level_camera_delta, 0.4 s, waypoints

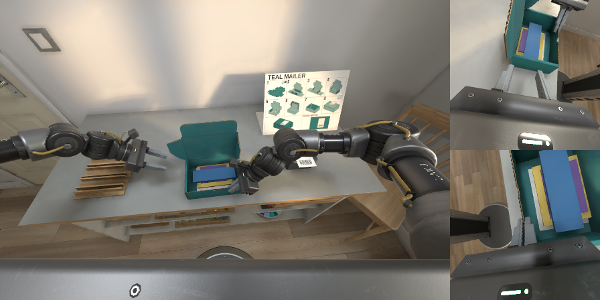R 26 605 272, -55 83 -7, -13 0 99, 2. L -238 533 349, 77 63 10, 14 0 -99, 46. Base. Head 0 53. Camera 664, 0 79 61, 100 0 0

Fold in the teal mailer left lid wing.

R502504501500500499498 L495502588501500493500 B500500500
